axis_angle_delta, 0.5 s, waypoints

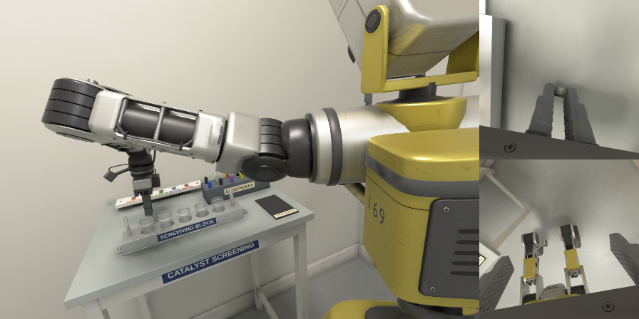R 384 -126 279, 0 0 -100, 0 -100 0, 110. L 220 612 42, -3 7 -100, 87 49 0, 13. Base. Camera -318 195 346, 94 19 -27, 17 -98 -11

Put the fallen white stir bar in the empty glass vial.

right position: 0.0 0.0 0.0
left position: -0.1 0.2 -0.4; rotation: -0.87 -0.49 0.05 21.3; gripper: 0.8
base: 0.0 0.0 0.0
